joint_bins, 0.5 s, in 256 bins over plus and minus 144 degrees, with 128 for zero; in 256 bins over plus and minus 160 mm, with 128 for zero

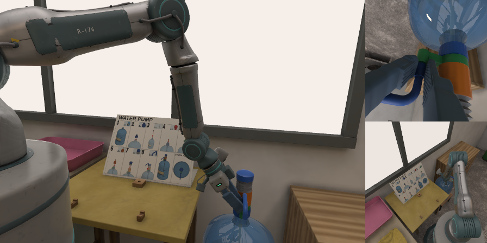R joints 33 65 101 -126 29 165, 508 -425 55, 19 -59 -79, 96 28 2, 15. Torso joints 328. Base. Camera -159 -501 465, 90 39 -21, 41 -91 3

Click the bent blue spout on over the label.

128 129 128 126 128 129 24 128 128 128 128
